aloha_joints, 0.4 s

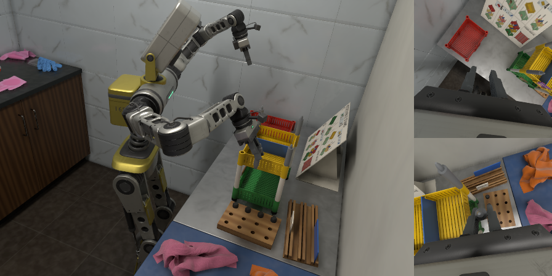R joints 113 52 -99 117 -107 86 80, 491 -222 287, 56 -14 -82, -25 -97 0, 19. L joints 145 65 -103 105 103 -103 -131, 407 332 440, 42 7 -91, 18 -98 0, 30. Torso joints 471. Base. Camera 399 -1223 936, -8 85 -52, 99 15 9
[2.528, 1.130, -1.799, 1.825, 1.793, -1.804, -2.294, 0.27, 1.978, 0.905, -1.723, 2.046, -1.875, 1.493, 1.395, 0.17, 0.471, 0.000, 0.000, 0.000]

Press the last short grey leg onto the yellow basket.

[2.528, 1.130, -1.799, 1.826, 1.793, -1.804, -2.294, 0.27, 2.096, 0.743, -1.623, 2.103, -1.700, 1.647, 1.566, 0.00, 0.471, 0.000, 0.000, 0.000]
